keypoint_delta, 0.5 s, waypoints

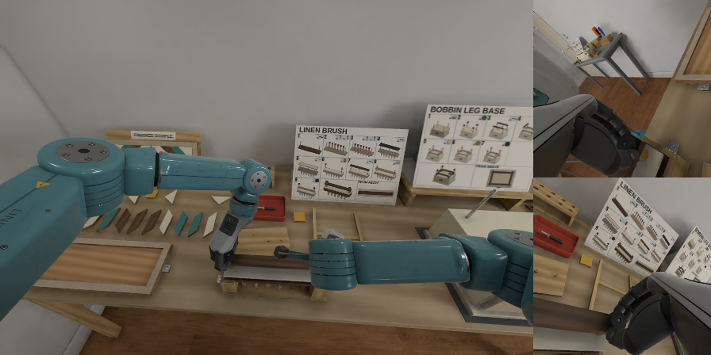R 140 507 247, 0 100 0, 52 0 85, 19, tips 15 29 124, 21 65 125, 4 63 124. L -97 506 264, -1 100 0, 49 0 87, 20, tips 16 -30 124, 21 -64 125, 4 -65 125. Base. Camera 1425, 0 67 74, 100 0 0

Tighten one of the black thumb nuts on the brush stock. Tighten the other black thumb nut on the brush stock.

R499498500504500493494500507t500497500i500501500m500503500 L502498499494499507504499492t500503500i500498500m500499500 B500500500
